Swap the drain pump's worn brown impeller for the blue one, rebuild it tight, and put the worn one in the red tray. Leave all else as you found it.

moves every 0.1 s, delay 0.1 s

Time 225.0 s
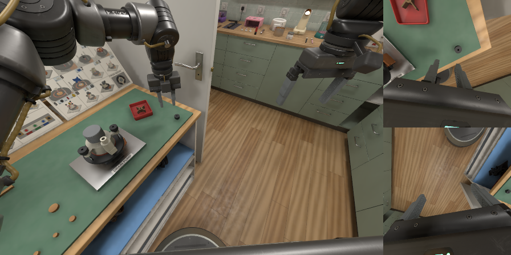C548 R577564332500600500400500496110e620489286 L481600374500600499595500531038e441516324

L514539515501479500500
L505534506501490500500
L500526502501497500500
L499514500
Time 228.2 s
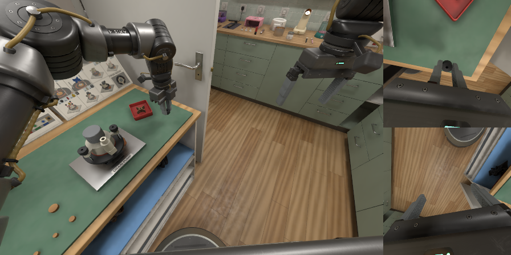C548 R577564332500600500400500496110e620490286 L474607373500600501545499589023e434522326

L447473468499446500500e442473475
L445474467499446500500e444475471
L445475467499446500500e447477468
L444478466499446500500e449480465
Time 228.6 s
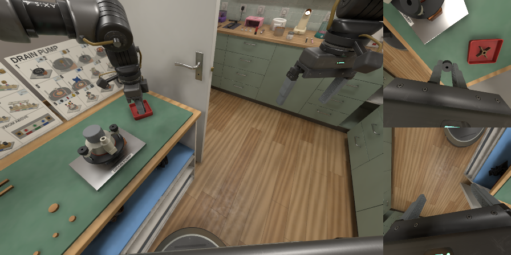C548 R577563332500600500400500496110e620489286 L452595360500600501470499595023e410510317

L443480466499445500500e449486462
L443482466499446499500e453486458
L444485466499447499500e455491457
L451492470499453500500
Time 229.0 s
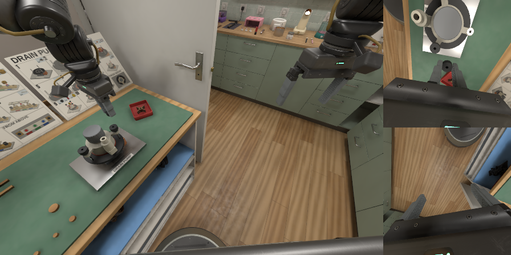C548 R577564332500600500400500496110e620490286 L429586347500600501412499548023e389503301

L462502477499462500500
L476512486499475500500
L489519494
L497518499
